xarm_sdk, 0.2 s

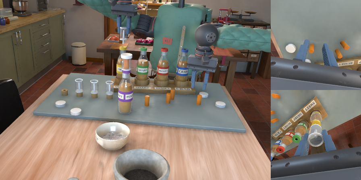R 625 -136 1223, 0 0 -100, 0 -100 0, 34. L 722 252 1056, 0 0 -100, 0 -100 0, 36. Base. Camera 1735 361 1449, -86 -33 -40, -38 93 4
right.set_servo_cartesian([625.4, -135.7, 1222.9, 179.9, -0.1, -0.1])
right.set_gripper_position(261)
left.set_servo_cartesian([722.3, 251.7, 1056.0, -179.9, 0.0, -0.2])
left.set_gripper_position(278)
base.move(0.0, 0.0, 0.0)

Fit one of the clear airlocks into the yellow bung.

right.set_servo_cartesian([626.4, -136.7, 1222.7, 179.9, -0.1, -0.2])
right.set_gripper_position(201)
left.set_servo_cartesian([722.4, 251.8, 1055.8, -179.9, 0.0, -0.2])
